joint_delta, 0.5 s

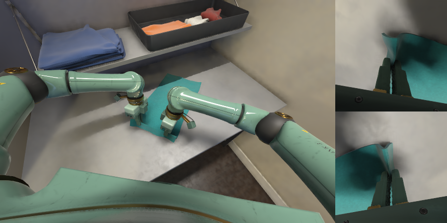R joints 64 9 -83 88 105 -99 33, 365 50 39, -25 18 -95, -92 27 29, 5. L joints 79 39 -99 96 119 -96 -20, 401 191 38, -31 -3 -95, 92 -26 -30, 5. Torso joints 340. Base. Head 9 56. Camera 135 11 564, 55 8 -83, 15 -99 0

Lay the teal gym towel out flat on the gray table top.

R495477546343665456378501 L517380464282701351475501 B500500500 E500500
